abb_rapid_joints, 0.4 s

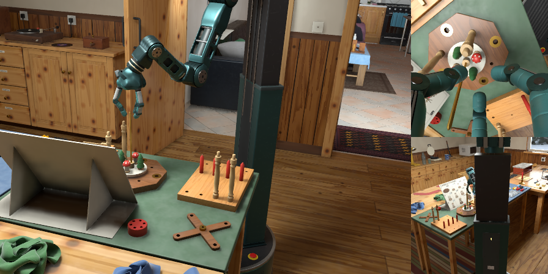R joints -35 23 104 -25 -94 -149, 476 218 1010, 0 0 -100, -100 10 0, 34, tips 0 -25 152, 22 13 152, -22 13 153. Torso joints 775. Base. Camera 657 1611 1502, -29 -88 -38, -95 29 5
MoveAbsJ [-34.7,23.0,104.5,-24.6,-94.2,-148.9], vmax, fine, tool0;
g_MoveTo 34.0;
Set_thumb [0.0,-25.4,152.3];
Set_index [21.7,12.5,152.2];
Set_middle [-22.1,12.7,152.8];
Set_torso [775.2];
Set_base [0.0,0.0,0.0];

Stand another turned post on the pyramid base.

MoveAbsJ [-49.4,22.7,108.5,-32.8,-103.6,-140.1], vmax, fine, tool0;
g_MoveTo 33.9;
Set_index [21.6,12.9,152.1];
Set_middle [-21.4,11.8,152.9];
